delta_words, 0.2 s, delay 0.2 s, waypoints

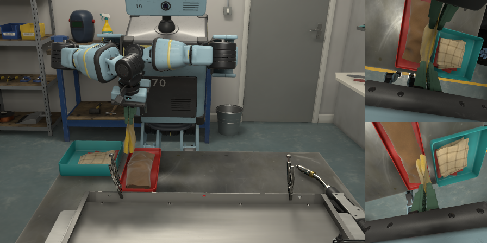R -180 459 1190, -9 96 26, -100 -9 0, 4. L -179 459 1279, -8 96 -28, -100 -7 2, 4. Base. Camera 659, 0 36 93, 100 -1 0

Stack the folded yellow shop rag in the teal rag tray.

R right 1 near 1 tipaway 0 close 3 L right 1 away 1 tipaway 0 close 4 B499493500
